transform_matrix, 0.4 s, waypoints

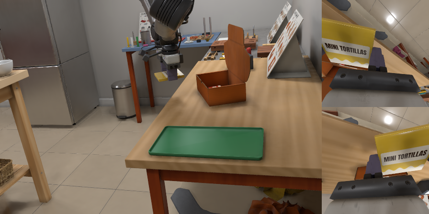R -187 85 115, -1 6 -100, -11 99 6, 0. L -202 213 116, 0 -7 -100, -10 99 -7, 0. Base. Camera -301 -1196 469, 4 94 -35, 99 -8 -12
right matrix: -0.994 -0.105 -0.014 -0.187 -0.106 0.993 0.058 0.085 0.007 0.059 -0.998 0.115; gripper: 0.000
left matrix: -0.995 -0.099 0.003 -0.202 -0.099 0.993 -0.068 0.213 0.003 -0.068 -0.998 0.116; gripper: 0.000
base: 0.000 0.000 0.000

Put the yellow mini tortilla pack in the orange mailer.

right matrix: -0.994 -0.104 -0.015 -0.188 -0.105 0.992 0.067 0.088 0.008 0.068 -0.998 0.116
left matrix: -0.995 -0.099 0.003 -0.203 -0.099 0.992 -0.076 0.210 0.005 -0.076 -0.997 0.117
base: 0.004 0.009 -0.011
